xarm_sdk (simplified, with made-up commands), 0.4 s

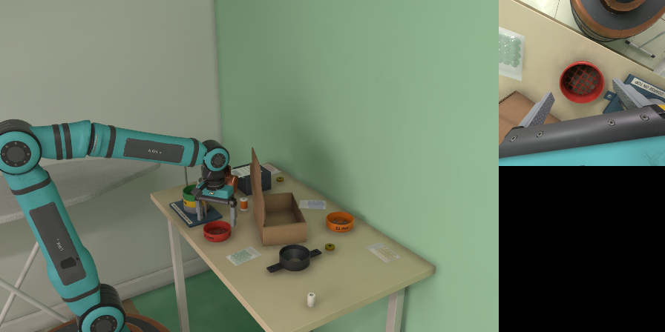R 459 -82 61, -1 0 -100, -50 86 0, 110. Camera -273 -1287 870, 54 74 -41, 80 -60 -3
arm.set_servo_cartesian([459.1, -82.4, 61.5, 179.7, -0.6, -149.7])
arm.set_gripper_position(849)

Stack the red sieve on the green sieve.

arm.set_servo_cartesian([459.1, -83.0, 54.4, 179.9, -0.6, -149.7])
